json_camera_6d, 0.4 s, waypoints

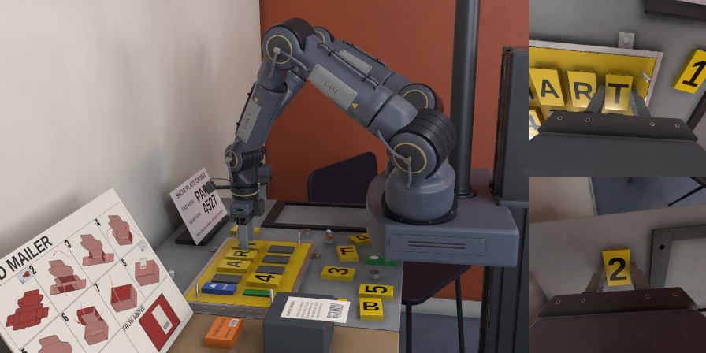R -33 81 1850, 3 96 28, 97 4 -25, 43. L -44 165 1519, 4 96 28, 24 -28 93, 43. Base. Camera 1413, -4 -96 -28
{"right": {"position": [-0.033, 0.081, 1.850], "rotation": [0.246, -0.283, 0.927, 0.969, 0.039, -0.245], "gripper": 0.043}, "left": {"position": [-0.044, 0.165, 1.519], "rotation": [-0.971, -0.033, 0.238, 0.237, -0.280, 0.930], "gripper": 0.043}, "base": [0.000, 0.000, 0.000]}

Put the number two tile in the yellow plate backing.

{"right": {"position": [-0.033, 0.082, 1.851], "rotation": [0.246, -0.283, 0.927, 0.969, 0.037, -0.245], "gripper": 0.033}, "left": {"position": [-0.043, 0.181, 1.523], "rotation": [-0.971, -0.033, 0.238, 0.238, -0.281, 0.930], "gripper": 0.033}, "base": [0.000, 0.000, 0.000]}
